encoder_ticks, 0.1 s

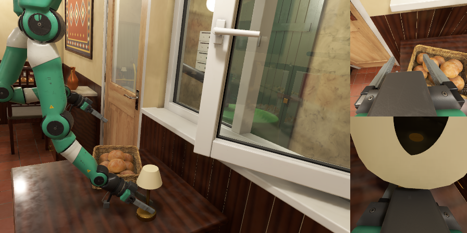R joints 20 0 43 1 11 -1, 344 -325 41, 76 -28 -58, -34 -94 0, 43. L joints 0 -30 128 0 -45 0, 310 200 253, 80 0 -60, 0 -100 0, 80. Torso joints 434. Base. Camera -100 -1058 665, 55 79 -27, 83 -54 11
2273,2045,2541,2063,2178,2036,43,2047,1707,3501,2045,1540,2051,80,434,0,0,2048

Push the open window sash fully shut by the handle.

2275,1969,2674,2065,2120,2033,52,2048,1707,3501,2045,1540,2051,80,434,0,0,2048
